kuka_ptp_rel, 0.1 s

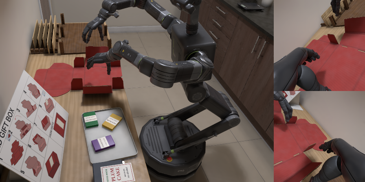R joints 126 55 -107 99 100 -48 15, 574 -199 145, 8 14 -99, 85 50 14, 96, tips 15 -11 123, 21 101 126, 4 103 125, -12 104 122, -28 102 103. L joints 123 38 -109 109 71 -44 58, 549 51 100, 12 -15 -98, -87 46 -18, 92, tips 15 6 124, 21 -99 125, 4 -102 125, -12 -103 121, -27 -96 107. Torso joints 189. Base. Camera 559 1152 853, -16 -76 -63, -99 14 7

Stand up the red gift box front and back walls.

R: PTP_REL {A1 -1.50, A2 -1.71, A3 1.51, A4 -2.61, A5 2.78, A6 -1.01, A7 -5.97}
R: GRIP(75.8)
R: SET_thumb({thumb_x 0.0, thumb_y 4.5, thumb_z 0.4})
R: SET_index({index_x -0.1, index_y -0.1, index_z 1.0})
R: SET_middle({middle_x 0.0, middle_y -2.8, middle_z 0.0})
R: SET_ring({ring_x 0.0, ring_y -2.4, ring_z -0.9})
L: PTP_REL {A1 0.83, A2 1.59, A3 -0.23, A4 1.38, A5 0.18, A6 0.73, A7 -3.99}
L: GRIP(68.7)
L: SET_thumb({thumb_x 0.1, thumb_y -2.0, thumb_z -0.2})
L: SET_index({index_x -0.1, index_y 2.4, index_z -0.3})
L: SET_middle({middle_x 0.0, middle_y 3.2, middle_z 0.0})
L: SET_ring({ring_x 0.0, ring_y 2.0, ring_z 0.1})
L: SET_little({little_x -0.2, little_y 4.1, little_z 0.0})
